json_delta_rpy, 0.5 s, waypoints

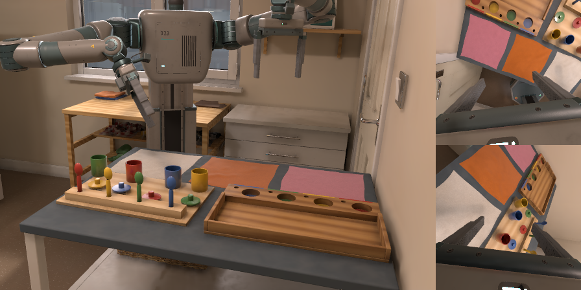R 576 -166 188, 51 38 -78, 85 -9 51, 128. L 640 227 332, 0 0 -100, 0 -100 0, 128. Base. Camera 1841 -285 505, -92 25 -30, 25 97 3

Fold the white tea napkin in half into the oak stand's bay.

{"right": {"position": {"x": -108.0, "y": -40.7, "z": -49.8}, "rotation": {"roll": -17.4, "pitch": 27.7, "yaw": -28.2}}, "left": {"position": {"x": 0.2, "y": -0.1, "z": 0.3}}, "base": {"forward": -0.1, "left": -0.1, "turn_left": 0.0}}
